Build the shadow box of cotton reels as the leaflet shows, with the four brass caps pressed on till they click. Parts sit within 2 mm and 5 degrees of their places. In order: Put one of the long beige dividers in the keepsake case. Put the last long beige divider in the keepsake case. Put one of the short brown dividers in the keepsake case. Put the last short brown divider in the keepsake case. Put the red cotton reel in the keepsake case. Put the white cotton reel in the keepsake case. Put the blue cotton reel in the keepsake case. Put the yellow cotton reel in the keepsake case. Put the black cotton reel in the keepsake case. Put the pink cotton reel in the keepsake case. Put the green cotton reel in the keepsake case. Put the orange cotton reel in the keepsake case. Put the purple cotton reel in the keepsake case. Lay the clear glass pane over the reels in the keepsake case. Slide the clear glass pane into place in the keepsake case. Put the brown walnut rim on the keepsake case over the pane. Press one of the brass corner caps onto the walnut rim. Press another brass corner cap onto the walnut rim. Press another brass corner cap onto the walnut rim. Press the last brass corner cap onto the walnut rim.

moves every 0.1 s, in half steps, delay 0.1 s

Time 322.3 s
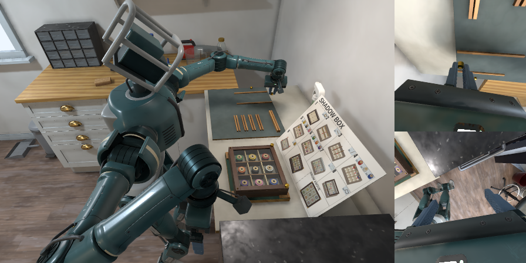C542 R496634317500600501483501401110e435613290 L597685534508591540402499520014e520631529

L461474412501530502500
L459492405501534502500
L459502403499534502500
L457502402498534501500e498494501
L458502400498534501500
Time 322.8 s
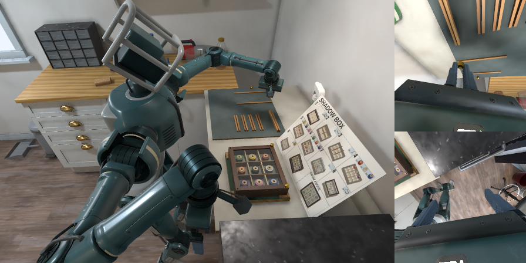C542 R496634317500600501483501401110e435613290 L587677510519591537412499548014e515628534

L458502400500534500500
L458504400500534500500
L457502402499534502500
L457502402499534502500
L458502400500536500500e525492472
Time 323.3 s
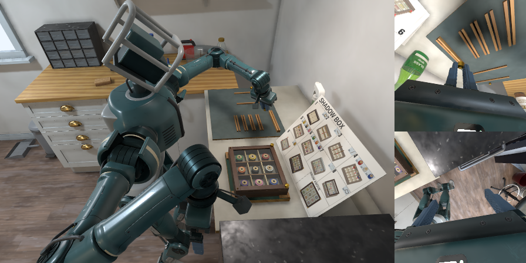C542 R496634318500600501483501401110e435613290 L575677483530591529432499573014e518628531

L457500402500536500500
L455500402499534502500
L457502402499534502500
L457502402500534500500
L455500402498534499500e532496439
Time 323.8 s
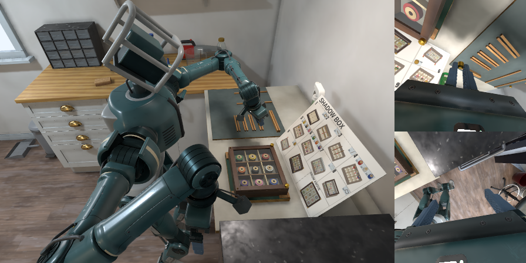C542 R496634318500600501483501401110e435613290 L563678456537591517460499592014e527627520

L456498400498534499500e531492434
L455498402500534500500e530496432
L457502402499534502500e527502429
L455502402499536502500e522498423
L455500402500536500500
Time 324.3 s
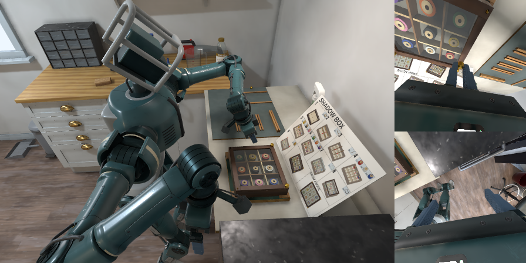C542 R496634317500600500483501401110e435613290 L552678431541591506489499599014e535627501

L453500401498534499500
L455498402498534499500
L455500402500534500500
L455502404500534500500e500496421
L456504406498534501500e494494426
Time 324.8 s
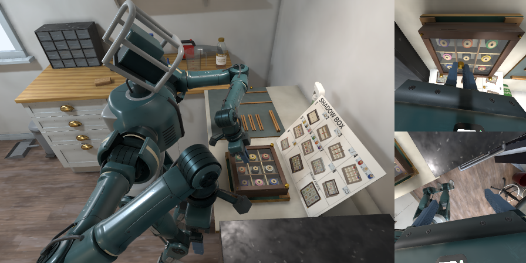C542 R496634318500600500483501401110e435613290 L540678403540591492522499597014e539627478

L460508416498530501500e491502431
L469518435500522500500
L481526459500516500500
L491528481
L497522495498502499500
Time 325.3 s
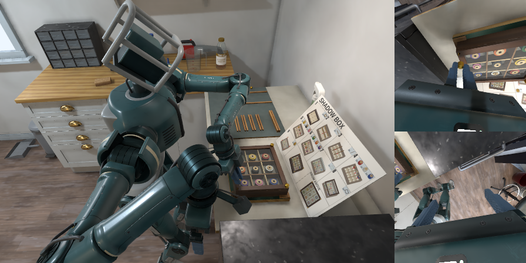C542 R496634317500600501483501401110e435613290 L529681381536591481548499588014e537628461

L500510500
hold
L500500500
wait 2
L500508500
L502514499
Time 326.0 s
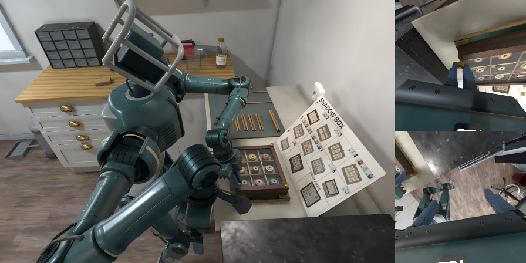C542 R496634317500600501483501401110e435613290 L529684380536591480549500587014e537630460

L502516499
L501514498
L500510500
L502506501
L500504500
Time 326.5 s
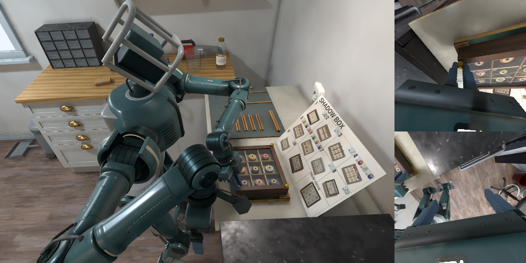C542 R496634317500600501483501401110e435613290 L529688380536591480549500587014e537632460

hold
hold
hold
L502506501
L502512501
L502516501
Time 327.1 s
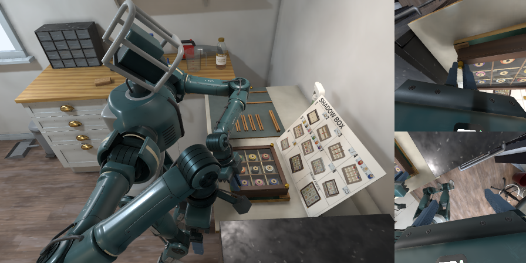C542 R496634318500600501483501401110e435613290 L529689380536591480549500587014e537632460

L502520501
L502520501
hold
L502514501
L502508501
L502504501
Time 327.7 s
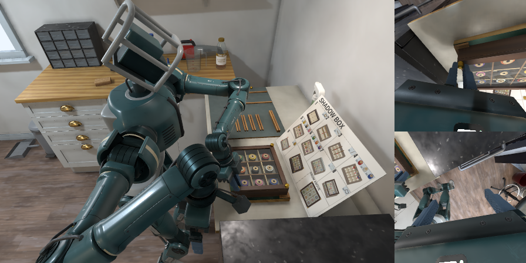C542 R496634318500600500483501401110e435613290 L529689380537591479549500587014e537633460

L502498501
hold
hold
hold
L502500501
L502504501500500500510
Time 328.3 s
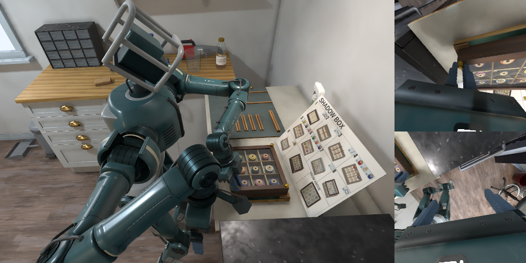C542 R496634317500600501483501401110e435613290 L529689380536591480549500587014e537633460

hold
hold
hold
L498498499
L498488499
L499478502
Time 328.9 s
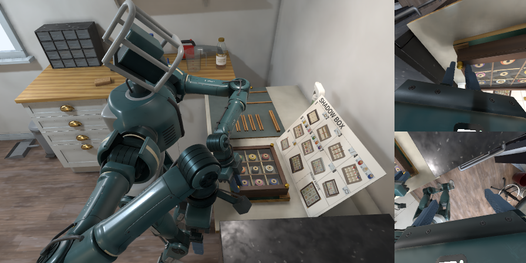C542 R496634317500600501483501401110e435613290 L529689380536591480549500587024e537633460

L505468518500498500500
L512462539500494500500
L519474566500490500500e511478563
L524492590502488501505
L527500601502488501500
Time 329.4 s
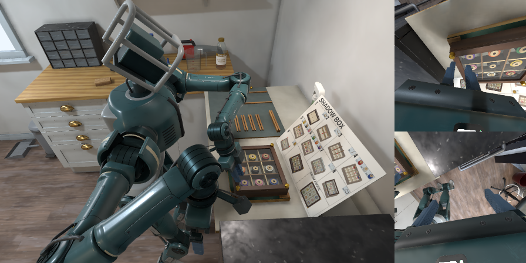C542 R496634317500600501483501401110e435613290 L531682388536591481545500589024e538628468

L525502601500488500500
L527502601500488500500
L526500603502488501500e482492605
L525500601502486501500
L527500601500486500500
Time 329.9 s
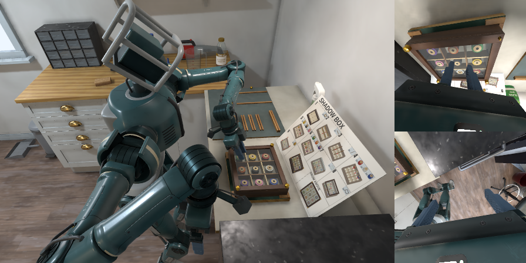C542 R496634318500600501483501401110e435613290 L538682416538591486535500594029e537628497

L528500599500488500500
L527500601502488501500
L525500601502486501500
L527500601500486500500e433498589
Re498496499 L527500601500488500500e427496581
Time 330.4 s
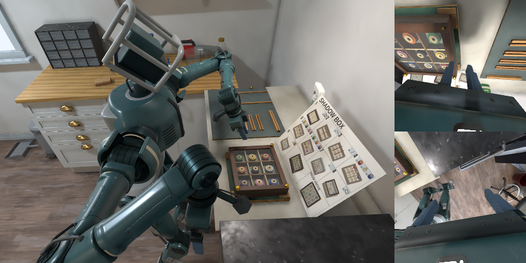C542 R496634317500600501483501401110e435613290 L545682445540591491523500597029e523629525

L527502601502488501500e422498575
L525502601500486500500
L527498601500486500500
L527500601502488501500
L525500601500488500500
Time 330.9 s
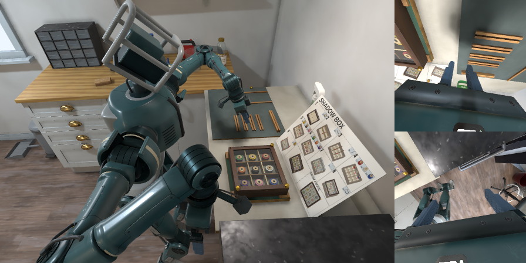C542 R496634318500600501483501401110e434613290 L553682473540591496511500599029e501629544

L525500601501486498500
L527500601501486498500
L527500601500488500500
L525500601502488501500
L525500601502486501500
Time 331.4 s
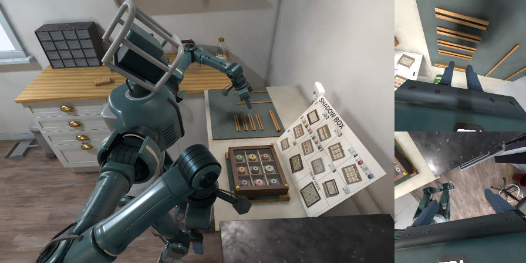C542 R496634317500600501483501401110e434613290 L560682501540591500499500600029e483630552

L527500601500486500500
L527500601501488498500
L525500603500488500500
L525498601500486500500
L526498599501486498500
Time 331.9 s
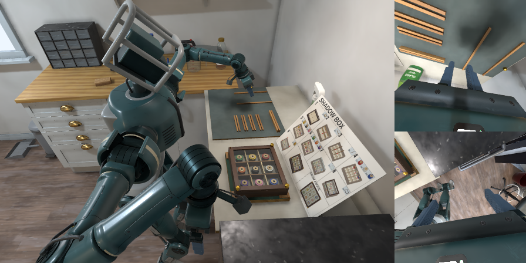C542 R496634317500600501483501401110e434613290 L566682526540591505488499599029e475630554

L526500599501488498500
L527500601502488501500
L527500601502486501500
L525500601501486498500
L526500599501488498500
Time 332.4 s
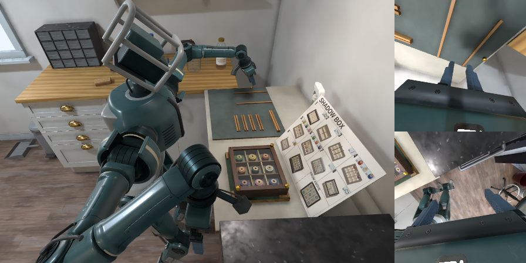C542 R496634317500600501483501401110e434613290 L574682558539592511475499597029e478630554

L524502596502488501500
L520518576502490501500
Re500502500 L514538554501492498500e530500490
L508550529
L504550509
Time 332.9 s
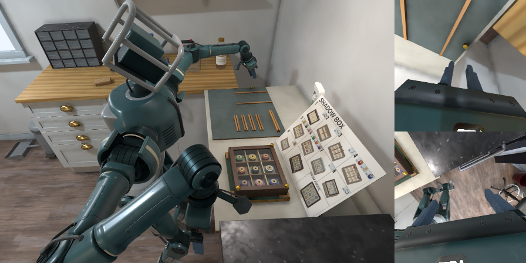C542 R496634317500600501483501401110e434613290 L579686580537592514465500594029e487631551

L501540498502500501500
L501524498
L500510500
hold
hold
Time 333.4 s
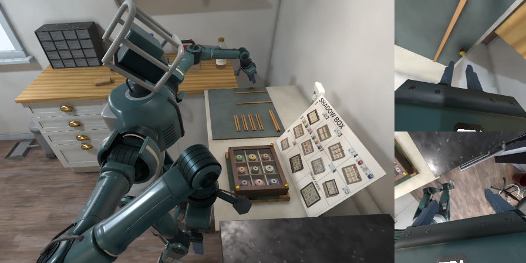C542 R496634317500600501483501401110e435613290 L580695582538591515465499594029e488632551

L501500498
L501502498
L500512500
L498524501
L499536502
L500544500
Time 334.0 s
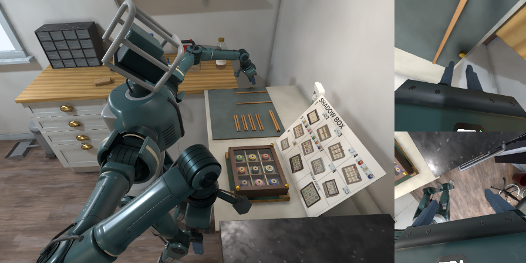C542 R496634317500600501483501401110e435613290 L579698582538591515465499594029e489632551

L500536500
L499524502
L500512500
hold
hold
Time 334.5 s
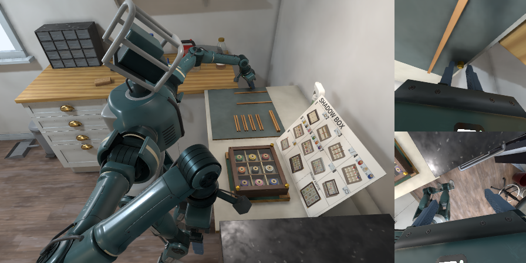C542 R496634318500600501483501401110e435613290 L579706582538591515465499594029e491634550

L500500500500500500471
hold
hold
hold
hold
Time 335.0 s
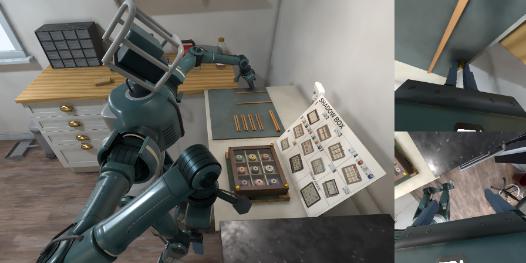C542 R496634317500600501483501401110e435613290 L580706582538591515465499594014e491634550

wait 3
L500488500
L500474500
L498452499
L499430498
L495414488
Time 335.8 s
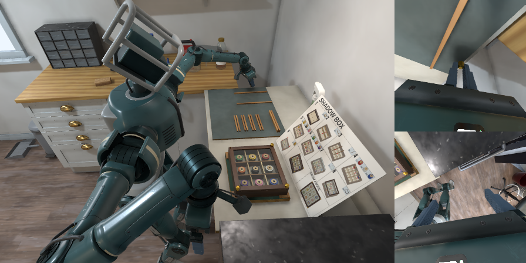C542 R496634318500600501483501401110e435613290 L579700582538591515465499594014e489633550

L491410474498500501500
L481424449
L474446424
L468472410
L466492403
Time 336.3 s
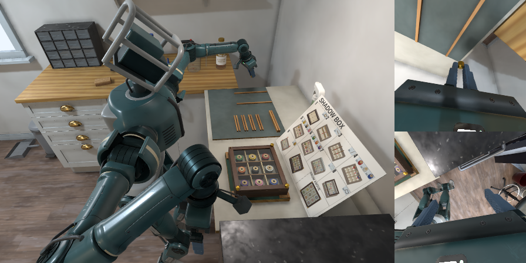C542 R496634318500600501483501401110e435613290 L577680573538591515465500594014e480630553

L466500401
L465504398
L465504396e487504502
L465502398e496506501
L465502398e504502499
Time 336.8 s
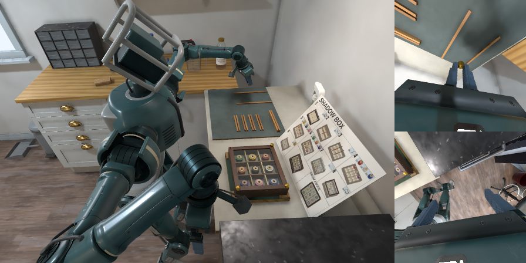C542 R496634317500600501483501401110e435613290 L566677544538591515464499593014e473630555

L465502398e513498498
L467504399e522498496
L465504398499500502500
L464502400
L466500401
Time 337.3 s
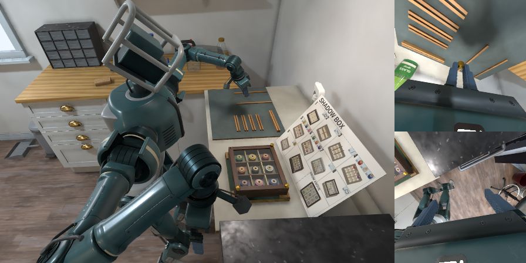C542 R496634317500600501483501401110e435613290 L557678516538591515464499593014e477630554

Re502500501 L466500401e559494482
L464502400e570490474
L466500401e578490466
L466502401e587492456
L466500401e593492444
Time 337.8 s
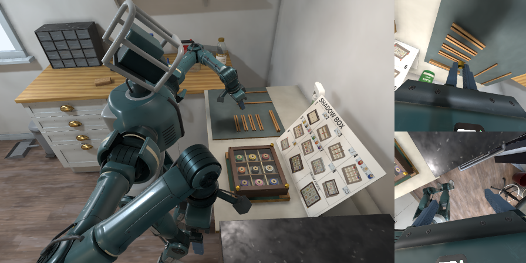C542 R496634317500600501483501401110e435613290 L547678488538591515464500593014e495629548

L464500400e598494428
L464500400e595492417
L466502401e590490403
L466500401
L466500401499500502500e573482384
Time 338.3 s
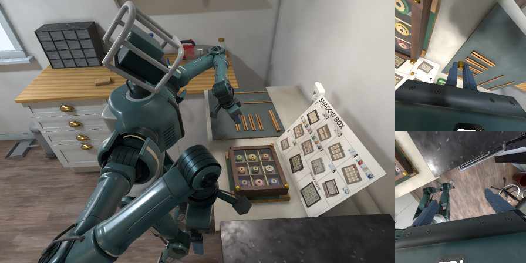C542 R496635318500600501483501401110e435614290 L538678460538591515464500593014e521626527

L465504405e558468384
L469508414e540458391
L477520435e524476415
L486528456
L492528479
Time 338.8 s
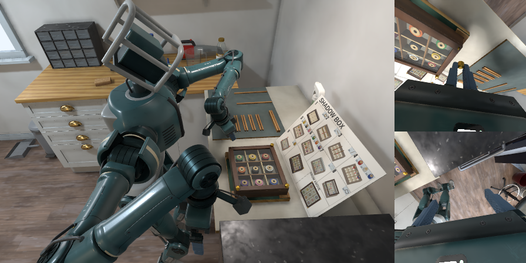C542 R496634317500600501483501401110e435613290 L529680436538591515464499593014e536619498

L498520493
L500510500
hold
hold
hold
hold
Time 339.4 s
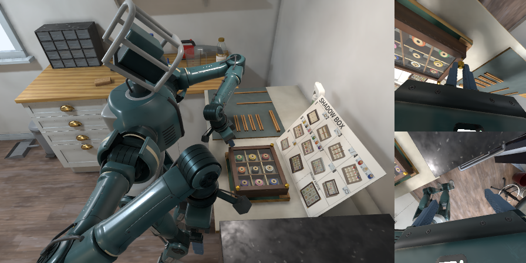C542 R496634317500600501483501401110e435613290 L528684434538592514464500593014e537622494

L501508502501500498500
L501514502
L499516502502502499500
L499514502
L500512500500500500500
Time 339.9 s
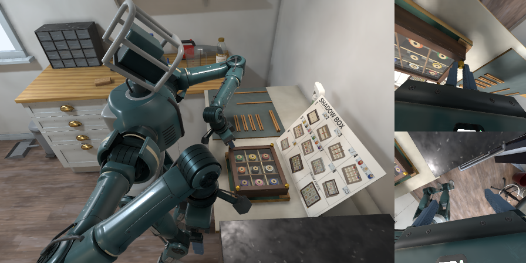C542 R496634317500600501483501401110e435613290 L529687434539591515465499594014e537623494

hold
L500504500
hold
hold
hold
L500504500
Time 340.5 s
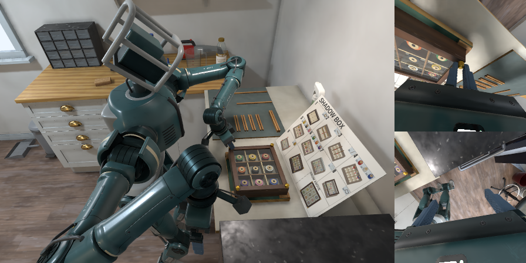C542 R496634317500600501483501401110e435613290 L529689434539591515465500594014e537624493

L500510500
L500514500
L500518500
hold
hold
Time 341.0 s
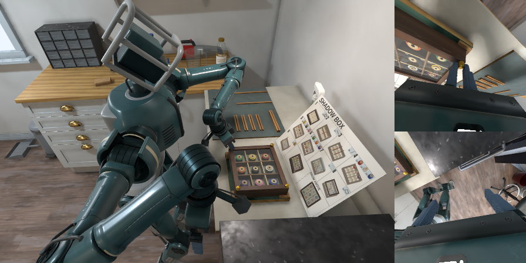C542 R496634318501600501483501401110e435613290 L529689434540591515465500594014e537625493

L500512500
L500506500
L500500500
L500496500
hold
L500494500
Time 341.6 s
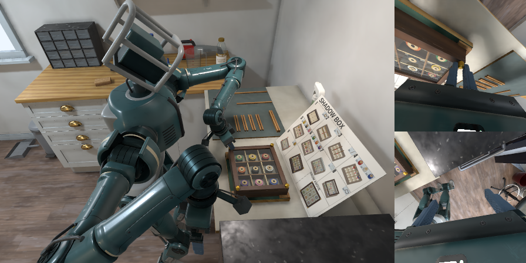C542 R496634317500600501483501401110e435613290 L529689434539591515465500594014e537625493

hold
hold
hold
L500500500
L500502500500500500510
L500502500
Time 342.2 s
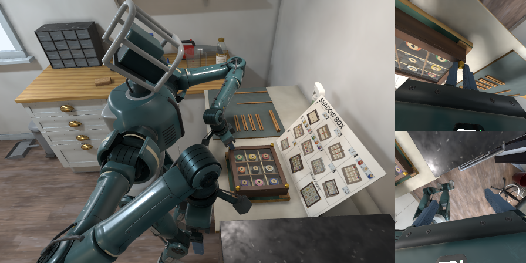C542 R496634317500600501483501401110e435613290 L529689434538591515465499594014e537625494

hold
hold
L498500499
L498492499
L500478500
L500460500
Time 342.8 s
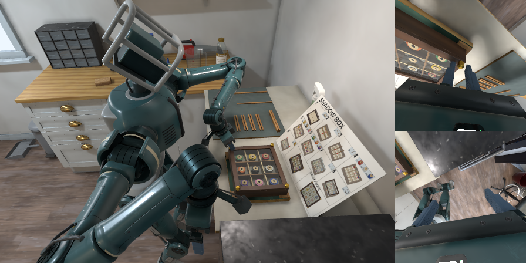C542 R496634317500600501483501401110e435613290 L529689434538591515465499594024e537625493

L500442500e495462509
L500430500e490444505
L498424501e484428506
L500434500e484438506
L500448500e488460507
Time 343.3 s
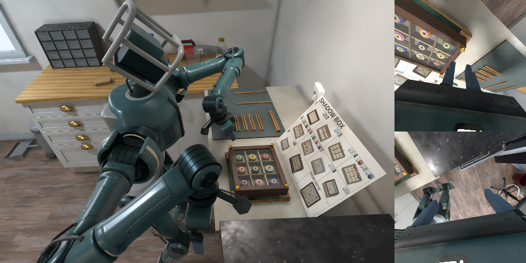C542 R496634317500600501483501401110e435613290 L528673434539591515465499594024e535612495

L500466500e491474504
L500480500e492478500
L500490500e496486501
hold
hold
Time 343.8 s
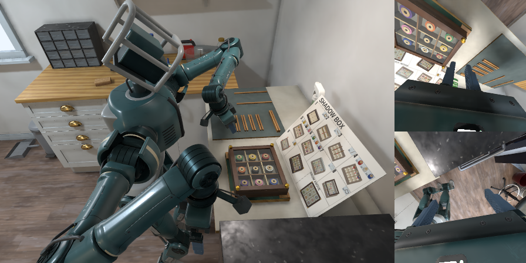C542 R496634317500600501483501401110e435613290 L528664434538591515465499594024e532604496

hold
hold
hold
hold
hold
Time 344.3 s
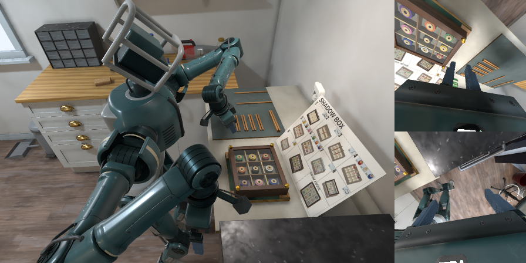C542 R496634317500600501483501401110e435613290 L529664434538591515465499594024e532604496

hold
hold
hold
hold
hold
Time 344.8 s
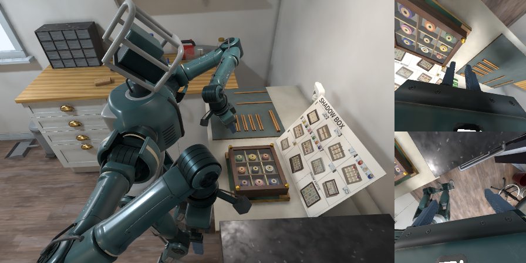C542 R496634317500600501483501401110e435613290 L529664434538591515465499594024e532604496

done
